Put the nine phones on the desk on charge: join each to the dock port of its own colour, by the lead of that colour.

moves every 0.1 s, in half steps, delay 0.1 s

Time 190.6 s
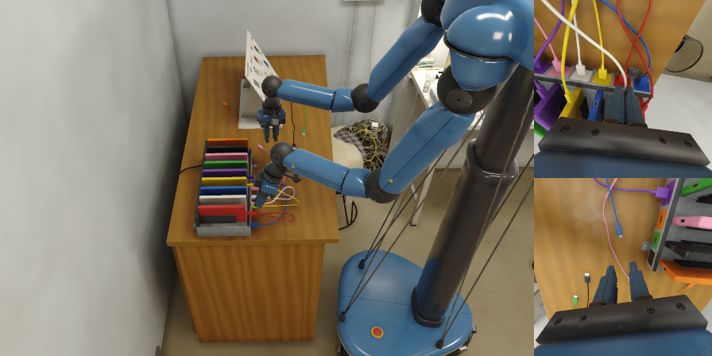C542 R498758589497600499405497469023e577700570 L487767513466594500502500400006e574704471

L494500501
L492500500500500502500
L490500500
L490498500498500502500
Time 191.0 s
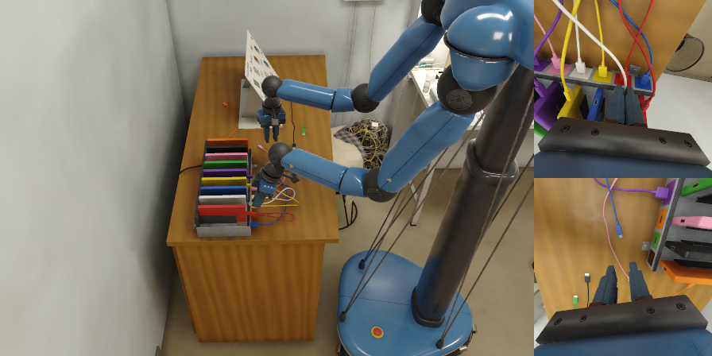C542 R498758589497600499405497469023e577700570 L485767513465594500502501400006e573704471

L487498498499500504500
L482498500
L482498500
L480498500
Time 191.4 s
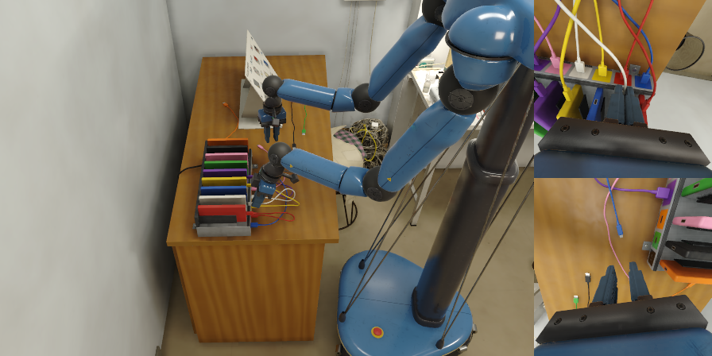C542 R499758589497600499405497469023e578700570 L485767513465594499502500400006e572704472

hold
L484500501
L494500499500500502500
L502500500502500500500
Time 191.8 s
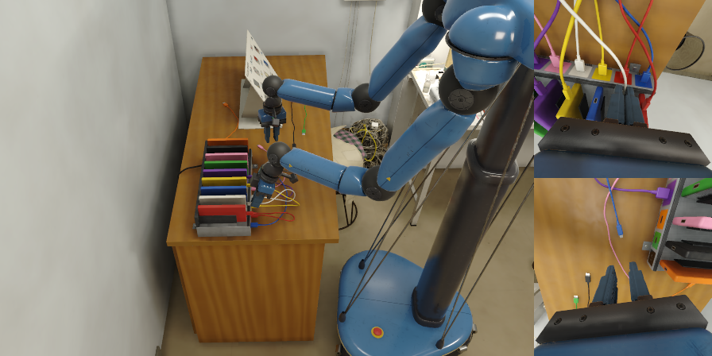C542 R498758589497600499405497469023e577700570 L484767513465594499502500400006e573704471

L504500501502500498500
L506500501500500498500
L506500501
hold
